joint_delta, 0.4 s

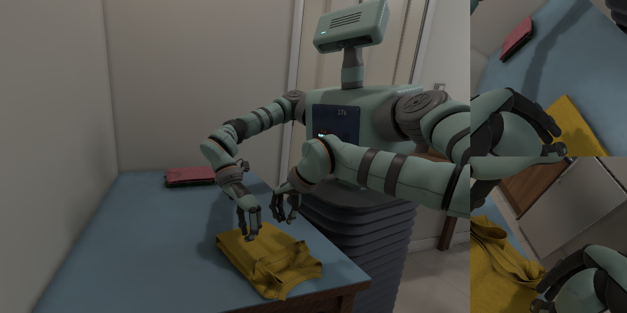R joints 80 14 -61 67 111 -70 -22, 490 147 82, -1 7 -100, -15 99 7, 8, tips 13 30 103, 18 49 104, 3 51 104. L joints 53 66 -52 132 94 -69 16, 371 125 81, -1 7 -100, -24 97 7, 7, tips 13 -30 103, 18 -49 104, 4 -50 104. Torso joints 205. Base. Camera 714 542 371, -41 -88 -25, -91 42 4

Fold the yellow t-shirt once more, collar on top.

R457500511488499512439506t499496501i500504501m500501501 L498456467469465485497506t500504501i500497501m500498501 B500500500
